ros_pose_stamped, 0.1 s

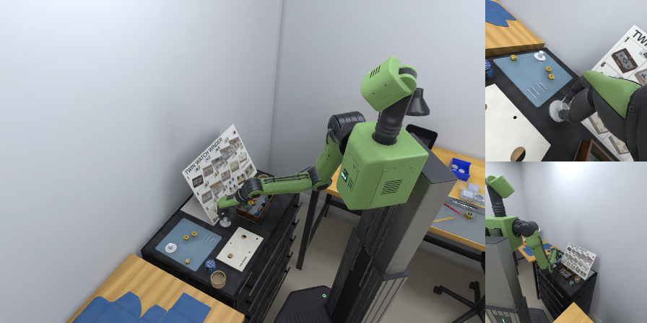R 474 -281 959, 7 4 -100, 91 -41 4, 5, tips 15 33 124, 16 61 125, 7 45 63, -10 43 56. Base. Camera 629 695 2147, -17 -74 -66, -98 21 2
pose: {position: {x: 0.4740, y: -0.2812, z: 0.9590}, orientation: {x: 0.840, y: 0.542, z: 0.038, w: 0.001}}
gripper: {position: 0.0045}
thumb: {thumb_x: 0.0154, thumb_y: 0.0332, thumb_z: 0.1242}
index: {index_x: 0.0160, index_y: 0.0606, index_z: 0.1253}
middle: {middle_x: 0.0067, middle_y: 0.0449, middle_z: 0.0628}
ring: {ring_x: -0.0102, ring_y: 0.0427, ring_z: 0.0556}
base: {forward: 0.0000, left: 0.0000, turn_left: 0.000}

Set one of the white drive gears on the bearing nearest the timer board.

pose: {position: {x: 0.4326, y: -0.3102, z: 0.9638}, orientation: {x: 0.858, y: 0.512, z: 0.034, w: 0.004}}
gripper: {position: 0.0000}
thumb: {thumb_x: 0.0162, thumb_y: 0.0442, thumb_z: 0.1207}
index: {index_x: 0.0177, index_y: 0.0489, index_z: 0.1215}
middle: {middle_x: 0.0067, middle_y: 0.0450, middle_z: 0.0629}
ring: {ring_x: -0.0101, ring_y: 0.0419, ring_z: 0.0561}
